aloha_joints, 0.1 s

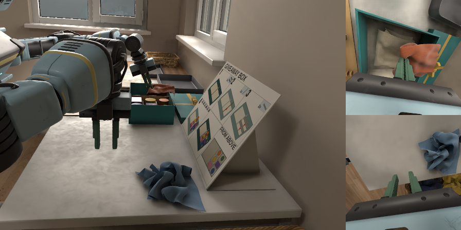R joints 131 41 -81 106 98 -100 -23, 504 -179 127, 0 1 -100, 100 0 0, 29. L joints 127 61 -85 76 84 -76 105, 651 483 85, 35 0 -94, 94 1 35, 2. Torso joints 265. Base. Camera 552 -815 444, 15 92 -35, 99 -14 7
[2.219, 1.070, -1.490, 1.322, 1.465, -1.324, 1.836, 0.02, 2.288, 0.708, -1.408, 1.852, 1.711, -1.754, -0.408, 0.26, 0.265, 0.000, 0.000, 0.000]

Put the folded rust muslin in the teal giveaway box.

[2.198, 1.108, -1.490, 1.378, 1.466, -1.322, 1.859, 0.03, 2.288, 0.708, -1.409, 1.853, 1.711, -1.754, -0.407, 0.26, 0.265, 0.000, 0.000, 0.000]
